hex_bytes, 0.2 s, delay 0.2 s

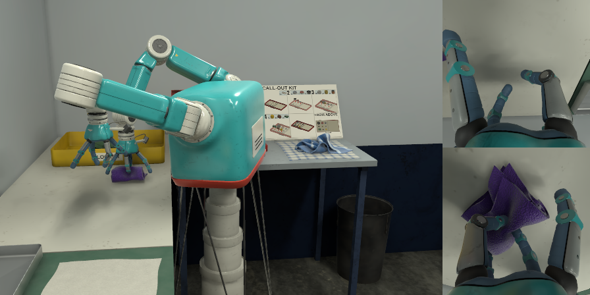R -345 529 1607, 2 100 0, 4 0 -100, 8, tips 0 -26 121, 78 0 120, 0 -4 120, -79 0 121. L -374 412 1342, 0 100 0, 76 0 -65, 25, tips 0 19 123, 95 0 110, 0 -19 123, -96 0 109. Base. Camera 573, 0 26 97, 100 0 0

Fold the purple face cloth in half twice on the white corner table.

7FA8057DD800800800FFF800800800800800800800800800805800806800800800800800800CD9800800800800800800800800800800800800800800800
